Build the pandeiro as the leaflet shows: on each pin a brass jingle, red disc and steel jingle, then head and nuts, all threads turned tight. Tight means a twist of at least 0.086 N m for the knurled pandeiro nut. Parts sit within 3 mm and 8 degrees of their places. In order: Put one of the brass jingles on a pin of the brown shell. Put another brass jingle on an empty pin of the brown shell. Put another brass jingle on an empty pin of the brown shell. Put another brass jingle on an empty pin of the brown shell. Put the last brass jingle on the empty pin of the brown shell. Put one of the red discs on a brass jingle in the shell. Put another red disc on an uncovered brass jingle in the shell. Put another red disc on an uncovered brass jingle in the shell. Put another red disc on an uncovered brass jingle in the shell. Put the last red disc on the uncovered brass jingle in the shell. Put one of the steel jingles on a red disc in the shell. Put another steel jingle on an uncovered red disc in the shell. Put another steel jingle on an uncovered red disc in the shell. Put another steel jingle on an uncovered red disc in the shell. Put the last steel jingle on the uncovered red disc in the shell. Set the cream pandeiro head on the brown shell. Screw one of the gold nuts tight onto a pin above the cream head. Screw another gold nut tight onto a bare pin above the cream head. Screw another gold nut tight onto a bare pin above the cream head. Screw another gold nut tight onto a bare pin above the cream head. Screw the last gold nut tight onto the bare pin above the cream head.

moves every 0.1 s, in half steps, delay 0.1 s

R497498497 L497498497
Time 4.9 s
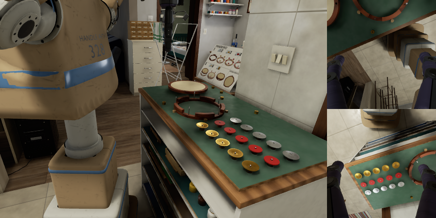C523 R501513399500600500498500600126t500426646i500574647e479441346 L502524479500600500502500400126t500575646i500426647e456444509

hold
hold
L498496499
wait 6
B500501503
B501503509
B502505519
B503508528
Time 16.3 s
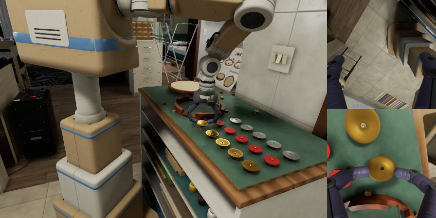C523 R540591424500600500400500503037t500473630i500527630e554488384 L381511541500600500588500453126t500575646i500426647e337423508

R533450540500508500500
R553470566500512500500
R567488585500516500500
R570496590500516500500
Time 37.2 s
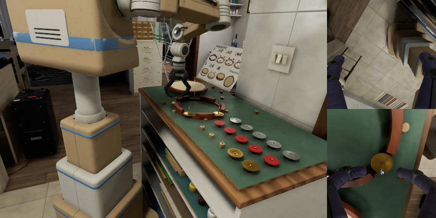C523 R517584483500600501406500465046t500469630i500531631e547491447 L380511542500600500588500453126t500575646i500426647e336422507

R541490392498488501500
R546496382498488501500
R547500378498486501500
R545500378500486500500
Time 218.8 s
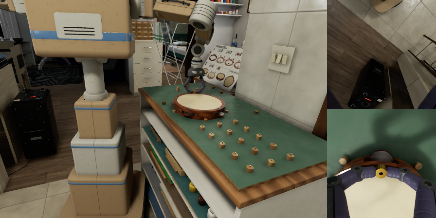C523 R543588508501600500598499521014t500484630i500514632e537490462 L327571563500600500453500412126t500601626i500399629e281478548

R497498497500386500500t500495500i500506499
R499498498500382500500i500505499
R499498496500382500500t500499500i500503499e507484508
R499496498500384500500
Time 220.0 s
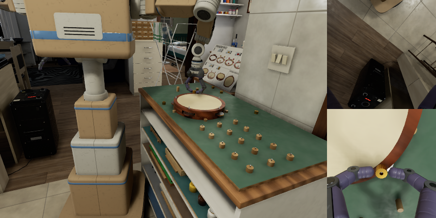C523 R542588508500600500416500554022t500480630i500519630e540482466 L327571563500600500453500412126t500601626i500399629e281479548

R499498498499382498500e504488507
R499498496500384500500
R499498496500380500500
R499496498500382500500e505488509
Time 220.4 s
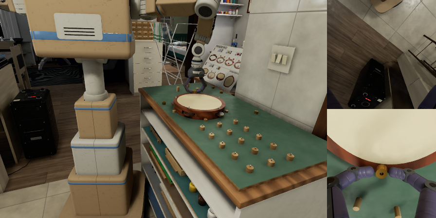C523 R543588508500600500403500475022t500480630i500519630e541480468 L327571563500600500453500412126t500601626i500399629e281479547

R498496499499382498500
R498498499501384498500
R499498498500384500500e505488511
R499498498500382500500
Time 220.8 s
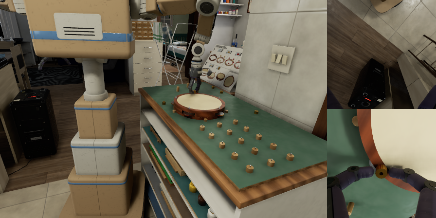C523 R543588508500600500462500407022t500480630i500519630e543476471 L327571563500600500453500412126t500601626i500399629e281478547

R499498498500384500500
R499498498500382500500e503492510
R499496498500382500500
R497496497499384498500
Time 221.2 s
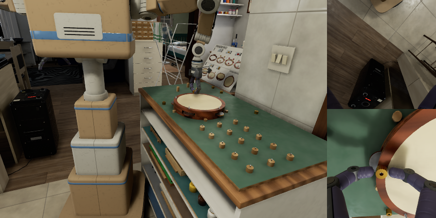C523 R543588508500600500533500406022t500480630i500519630e543474474 L327571563500600500453500412126t500601626i500399629e281479547

R497496497502382499500e503490512
R499498498500390500500
R499498498500428500500
hold
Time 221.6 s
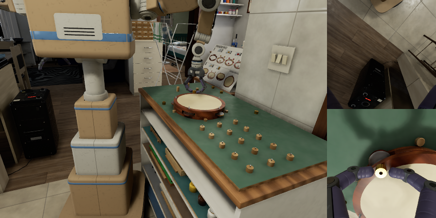C523 R543588508500600500590500456022t500480630i500519630e544472476 L327571563500600500453500412126t500601626i500399629e281479547

hold
hold
R499496498502502499500t500505500i500495500
R499496498502506499500
R498496499500510500500i500495500
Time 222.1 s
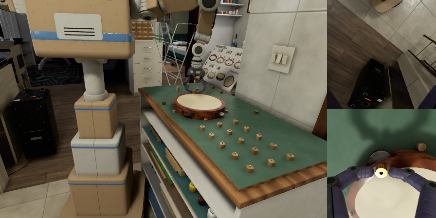C523 R543588508500600500592500461020t500481630i500518631e544472476 L327571563500600500453500412126t500601626i500399629e281479547

R498498499500518500500t500498500i500495500
R499498498500554500500t500502498i500494497e498508492
R499498498500592500500t500509494i500484490
R498498499500610500500t500516490i500477483e497514488
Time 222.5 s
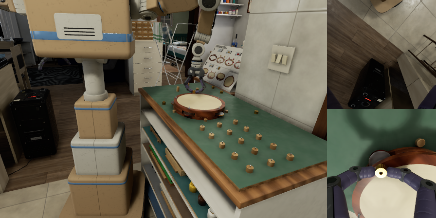C523 R543588508500600500578500437013t500483629i500513630e544473475 L327571563500600500453500412126t500601626i500399629e281479547

R498496499500614500500t500517489i500476481
R498496499502616499500t500518489i500474481
R499496498500618500500e497512488
R499496498501616502500
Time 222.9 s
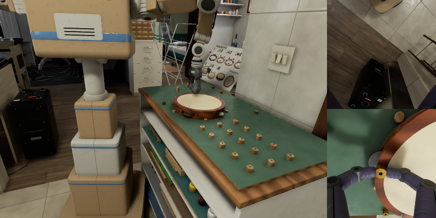C523 R543588508500600500519500402011t500485629i500513630e543474473 L327571563500600500453500412126t500601626i500399629e281479547

R499498498501618502500
R498498499500618500500e494516485
R499496498500616500500
R499496498502616499500
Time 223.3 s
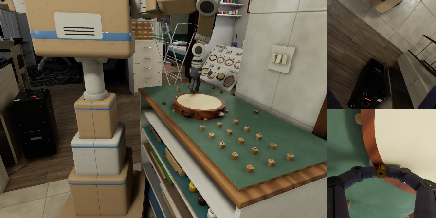C523 R543588508500600500441500419011t500485629i500513630e542477471 L327571563500600500453500412126t500601626i500399629e281479547

R499498498500616500500e494510487
R498498499500616500500
R498496499500616500500
R498496499500618500500e493516490
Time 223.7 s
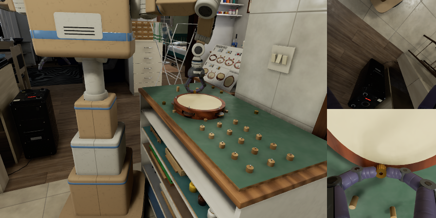C523 R543588508500600500401500487011t500485629i500513630e541480468 L327570563500600500453500412126t500601626i500399629e281478548

R499496498500618500500
R499496496500618500500
R499498496500616500500e495514491
R499498496500614500500
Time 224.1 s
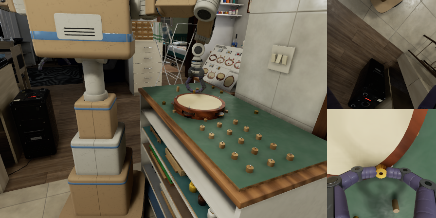C523 R543588508500600500424500565011t500486629i500513630e540482467 L327571563500600500453500412126t500601626i500399629e281479547

R499496498502614499500e490518488
R498496499500614500500
R498496499500618500500
R498496499500618500500e493518492
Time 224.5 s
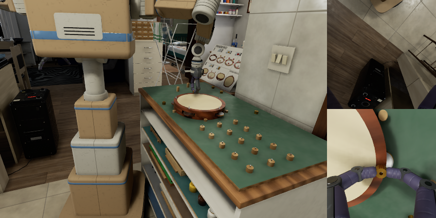C523 R543588508500600500494500600011t500486629i500513630e539485464 L327571563500600500453500412126t500601626i500399629e281478547

R499496498502616499500
R499496498502616501500
R499496498501616502500e494516493
R498496499500616500500
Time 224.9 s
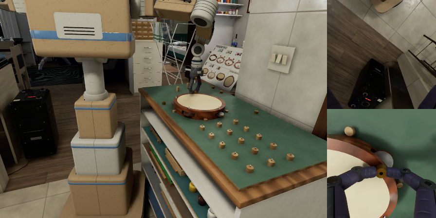C523 R543588508500600501576499564011t500486629i500513630e537489462 L327571563500600500453500412126t500601626i500399629e281478547

R498496499500608500500
R498496499500572500500
hold
hold
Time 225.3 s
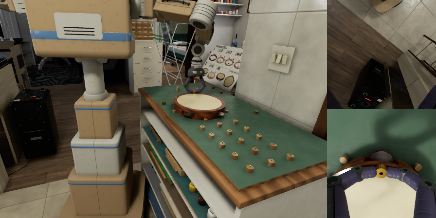C523 R543588508500600500600500509011t500486629i500513630e536491462 L327571563500600500453500412126t500601626i500399629e281478547

hold
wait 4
Rt500509495i500485492
R498494499500490500500t500501500i500499500
R498496499500450500500t500498500i500502500e500500500
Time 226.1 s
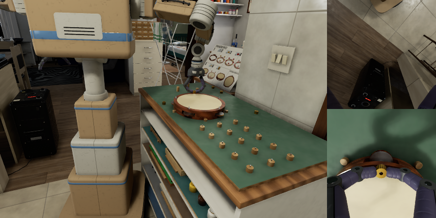C523 R543588508500600500600499509011t500486630i500513630e536491462 L327571563500600500453500412126t500601626i500399629e281478547

R498496499500410500500t500496500i500504500
R499496498500390500500t500495499i500504499
R499496496500382500500e507482508
R499498496500382500500t500499500i500502500
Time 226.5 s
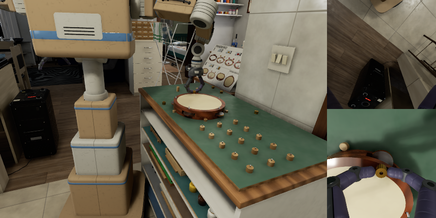C523 R542587508500600500582500557019t500481630i500517631e537489463 L327571563500600500453500412126t500601626i500399629e281478547

R499498498500382500500e506488505
R499498498500382500500
R499498498500384500500
R497498497499384498500e504488507
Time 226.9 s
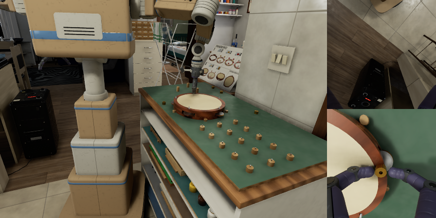C523 R543587508500600500513500599022t500480630i500518631e538486464 L327571563500600500453500412126t500601626i500399629e281478548

R498498499501380498500
R499498498502382499500
R499496496500382500500e507484508
R499496498500384500500
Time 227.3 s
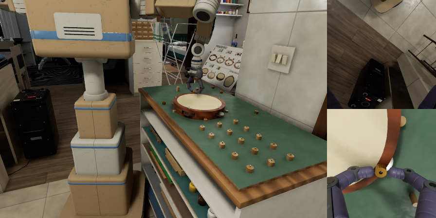C523 R542587508500600501429500570022t500480630i500519631e540482466 L327571563500600500453500412126t500601626i500399629e281478547

R499498498499382498500e504488507
R499498498499382498500
R498498499500382500500e504492507
R498496499500384500500
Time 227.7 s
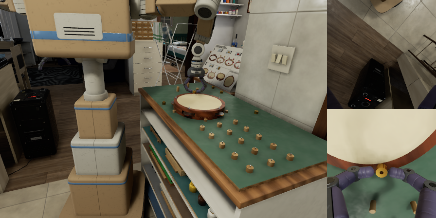C523 R543587508500600500400500505022t500480630i500519631e541480468 L327571563500600500453500412126t500601626i500399629e281479547

R499498498500384500500
R499498498500384500500e505488509
R499498498502382499500
R499496498502384499500
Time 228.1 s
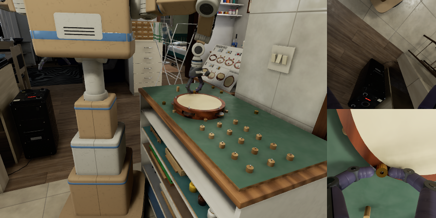C523 R542587508500600500429500430022t500480630i500519631e542478470 L327571563500600500453500412126t500601626i500399629e281479547

R499496496499382498500e506486513
R498496499499382498500
R498498499502384499500e502492508
R499498496500384500500
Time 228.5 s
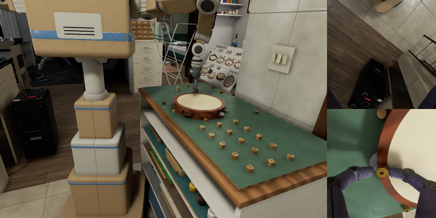C523 R542587508500600500503500400022t500480630i500519631e543475473 L327571563500600500453500412126t500601626i500399629e281478548

R499498496500382500500e503494510
R499496498500384500500
R500498500502390499500
R498498499502428499500
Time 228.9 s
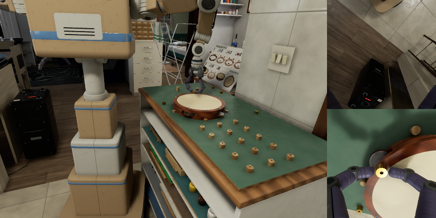C523 R542587508500600500575500434022t500480630i500519631e544473475 L327571563500600500453500412126t500601626i500399629e281479547

R497498497500472500500
hold
hold
hold
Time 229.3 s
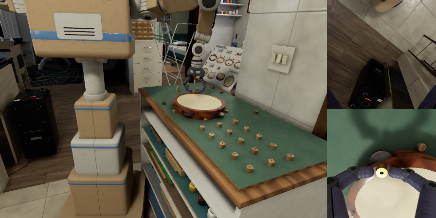C523 R542587508500600500592500461022t500480630i500519631e544472476 L327571563500600500453500412126t500601626i500399629e281479547

hold
R499498498
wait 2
R499498498500502500500t500506500i500495500
R499498498500504500500
R499498498500508500500i500495500
R499498496499518498500t500499500i500499500e498508494
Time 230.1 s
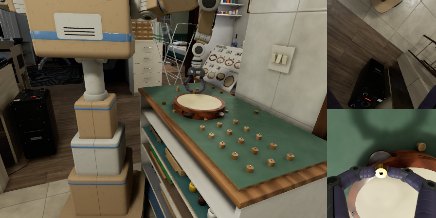C523 R543588508500600500591500459014t500484630i500515631e544472476 L327571563500600500453500412126t500601626i500399629e281479547

R499498496499554498500t500505496i500489494
R499498496500592500500t500512492i500480486
R499498498502612499500t500517488i500474480e496508487
R498496499502618499500i500475482
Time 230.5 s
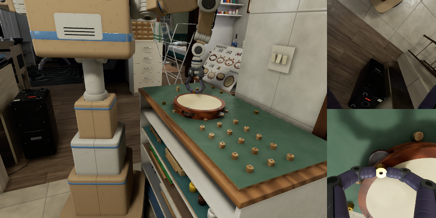C523 R543588508500600500572500430011t500485629i500513630e544473475 L327571563500600500453500412126t500601626i500399629e281479547

R498496499500616500500t500518489i500474481e496514487
R498496499500616500500
R499496498500618500500
R499498498502616499500e495512489
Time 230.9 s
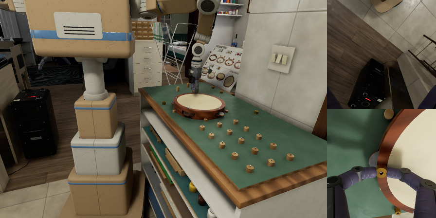C523 R543588508501600500487500401011t500486629i500513630e543476472 L327571563500600500453500412126t500601626i500399629e281478548

R499498498502616499500
R499496498500616500500e494516487
R499498498501616502500
R498498499500618500500e494518487
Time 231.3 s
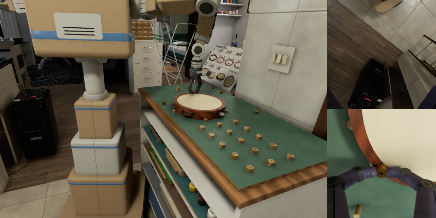C523 R543588508500600500419500441011t500486629i500513630e542478470 L327571563500600500453500412126t500601626i500399629e281478547

R498498499500616500500
R498498499502614499500
R499496498502600499500e492512488
R499496498500584500500
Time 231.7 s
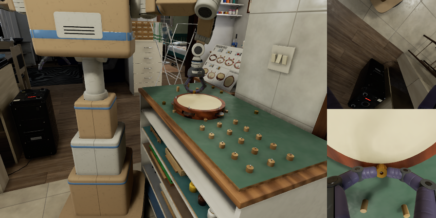C523 R542588508500600500400500509011t500486629i500514630e541480468 L327571563500600500453500412126t500601626i500399629e281478548

R499496498500576500500
R499498498500574500500
R499498498500574500500e498512492
R499496498500574500500
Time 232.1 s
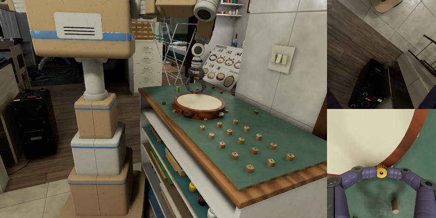C523 R543588508500600500421500561011t500486629i500514630e540482467 L327571563500600500453500412126t500601626i500399629e281478547

R499496498500574500500
R498498499500572500500
R497498497500574500500e495512489
R497496497500570500500
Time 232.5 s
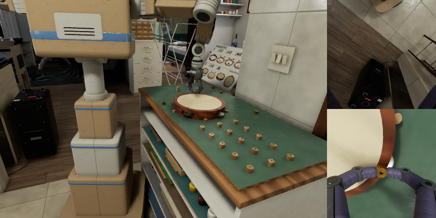C523 R543588508500600500461500592011t500486629i500514630e539484466 L327570563500600500453500412126t500601626i500399629e281479547

R499498498500478500500
hold
hold
hold
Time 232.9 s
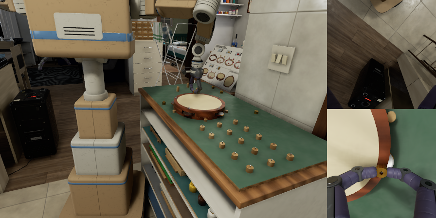C523 R543588508500600500465500594011t500486629i500514630e539484466 L327571563500600500453500412126t500601626i500399629e281478547

hold
R498498499500514500500
R498498499500528500500
R498498499500536500500
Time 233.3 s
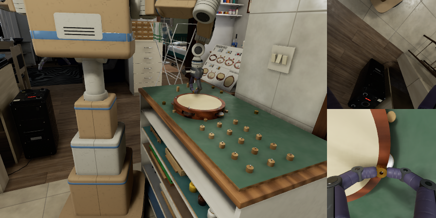C523 R543588508500600500470500595011t500486629i500514630e539484466 L327571563500600500453500412126t500601626i500399629e281479547

R498498499500534500500
R498498499500522500500
hold
hold
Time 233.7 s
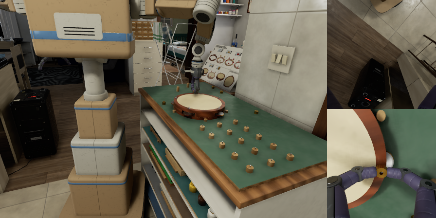C523 R543588508500600500489500599011t500486629i500514630e539484465 L327571563500600500453500412126t500601626i500399629e281479547

Rt500513492i500478486
Rt500505497i500492496
Rt500499500i500501500
Rt500497500i500503500
Rt500495500i500505500
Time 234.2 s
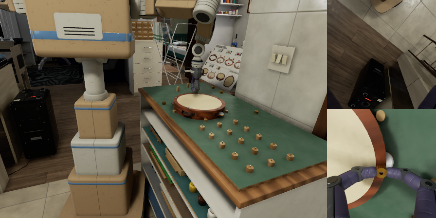C523 R543588508500600500489500599012t500485630i500514631e539484465 L327571563500600500453500412126t500601626i500399629e281479547

R499496498t500492500i500508500
Rt500494500
Rt500497500i500504500
Ri500501500
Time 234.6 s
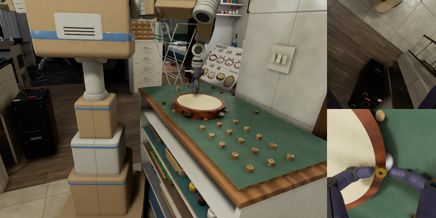C523 R543588508500600500489500599027t500477630i500521631e539484465 L327571563500600500453500412126t500601626i500399629e281479547

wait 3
R499496498
R499484498
R499468498
R504458501499498498500e496486493
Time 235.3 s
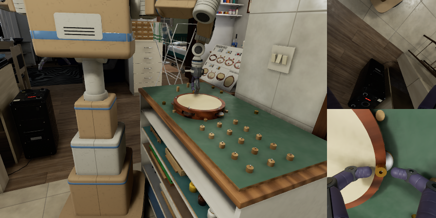C523 R543586508500600500489500599029t500477630i500522631e539483465 L327571563500600500453500412126t500601626i500399629e281479547

R515458510501496498500e498486499
R543470531503488495500e512494519
R569484550502480491500
R591494567503476489500
